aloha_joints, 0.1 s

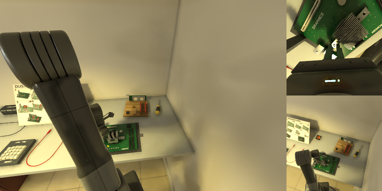R joints -8 25 117 0 37 -107, 385 -23 42, 0 0 -100, -91 -42 0, 13. Torso joints 432. Base. Camera -92 -42 651, 72 -39 -57, -48 -88 0
[-0.135, 0.445, 2.045, -0.007, 0.652, -1.859, 0.12, 0.432, 0.000, 0.000, 0.000]

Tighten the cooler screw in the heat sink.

[-0.134, 0.442, 2.052, -0.007, 0.647, -2.165, 0.06, 0.432, 0.000, 0.000, 0.000]
